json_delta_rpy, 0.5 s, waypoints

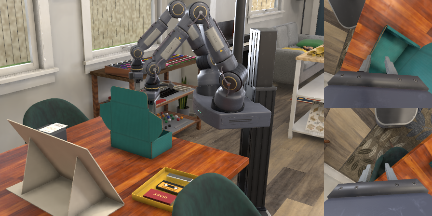R 459 -216 146, 0 0 -100, -6 100 0, 40. L 435 183 147, 0 0 -100, 36 93 0, 40. Base. Camera 679 1842 734, -16 -94 -31, -99 17 0

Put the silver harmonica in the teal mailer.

{"right": {"position": {"x": -0.2, "y": 0.1, "z": 0.1}, "rotation": {"roll": 0.0, "pitch": 0.1, "yaw": 0.0}}, "left": {"position": {"x": -97.4, "y": 159.9, "z": -10.5}, "rotation": {"roll": -0.4, "pitch": -0.1, "yaw": 20.7}, "grip": 0.34}, "base": {"forward": 0.0, "left": -0.1, "turn_left": 0.0}}
